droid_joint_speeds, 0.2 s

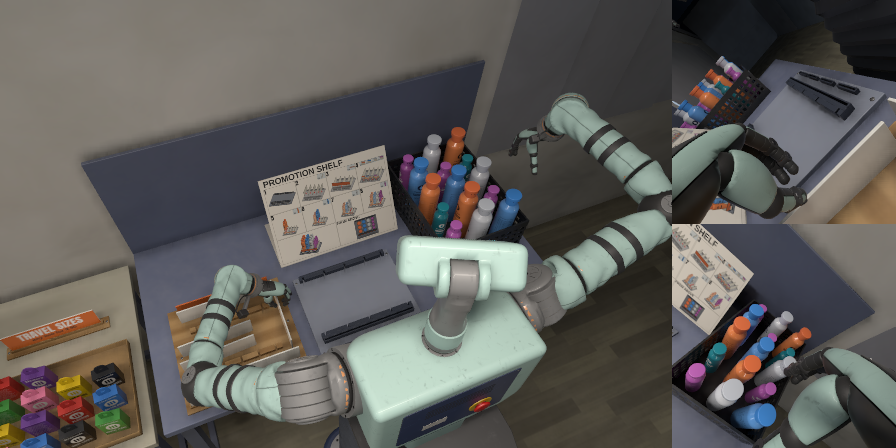R joints 55 109 -45 99 131 -87 42, 396 -482 436, -24 8 -97, 97 -8 -24, 81, tips 13 -10 103, 18 89 104, 3 90 105. L joints 31 46 -38 84 116 -81 -48, 428 203 99, 0 -7 -100, 2 100 -7, 13, tips 13 -26 105, 20 -52 105, 5 -52 105. Torso joints 372. Base. Camera -278 297 1348, 58 -22 -79, -37 -93 -1

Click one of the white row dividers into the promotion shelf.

[0.00, 0.00, 0.00, 0.00, 0.00, 0.00, 0.00, 0.00, 0.000, 0.000, 0.000, 0.000, 0.000, 0.000, 0.000, 0.000, 0.000, -0.03, -0.13, -0.01, -0.23, -0.06, 0.04, -0.20, 0.84, 0.000, 0.000, 0.000, 0.000, 0.000, 0.000, 0.000, 0.000, 0.000, 0.000, 0.000, 0.000, 0.00]
